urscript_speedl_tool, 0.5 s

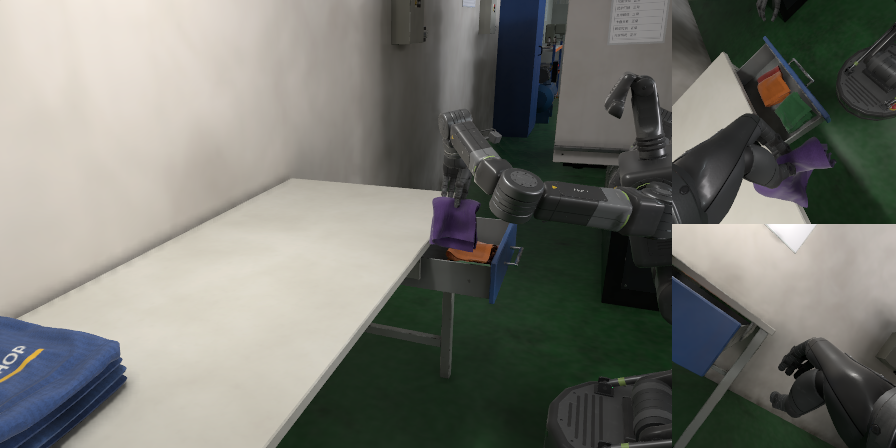R 730 666 1935, -65 71 27, -64 -71 29, 34, tips 15 22 124, 21 72 126, 4 72 125, -12 71 122, -27 74 109. L 322 461 1450, -16 92 -35, -38 -38 -84, 6, tips 13 -28 125, 21 -48 125, 4 -50 126, -12 -46 121, -28 -49 110. Base. Camera 1405, -1 33 94, 100 3 0

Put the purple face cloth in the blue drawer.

speedl(in_tool([0.000, 0.000, 0.000, 0.00, 0.00, 0.00]), a=5) # right
rq_move(163) # right
set_thumb([0.000, 0.000, 0.000]) # right
set_index([0.000, 0.000, 0.000]) # right
set_middle([0.000, 0.000, 0.000]) # right
set_ring([0.000, 0.000, 0.000]) # right
set_little([0.000, 0.000, 0.000]) # right
speedl(in_tool([0.001, -0.053, 0.080, -0.09, 0.00, 0.01]), a=5) # left
rq_move(253) # left
set_thumb([0.000, 0.000, 0.000]) # left
set_index([0.000, 0.000, 0.000]) # left
set_middle([0.000, 0.000, 0.000]) # left
set_ring([0.000, 0.000, 0.000]) # left
set_little([0.000, 0.000, 0.000]) # left
set_base([0.000, 0.000, 0.000])
